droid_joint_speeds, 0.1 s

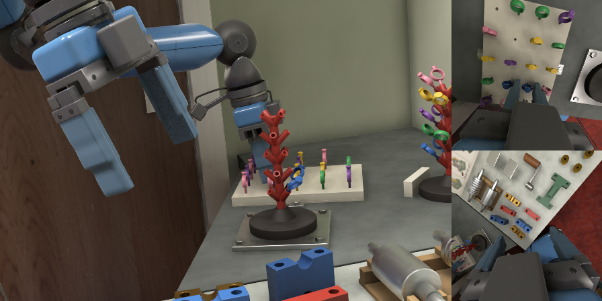R joints -2 -8 130 0 -102 31, 433 -205 213, 34 1 -94, -46 -87 -18, 94. L joints 13 11 78 4 -79 -20, 529 305 39, 17 -2 -98, -12 -99 0, 28. Torso joints 788. Base. Camera 548 -781 350, -8 97 -24, 99 5 -11

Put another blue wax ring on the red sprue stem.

[0.00, 0.00, 0.01, 0.00, 0.00, 0.00, 0.00, 0.00, -0.01, 0.00, 0.00, 0.01, -0.01, 0.78, 0.000, 0.000, 0.000, 0.00]
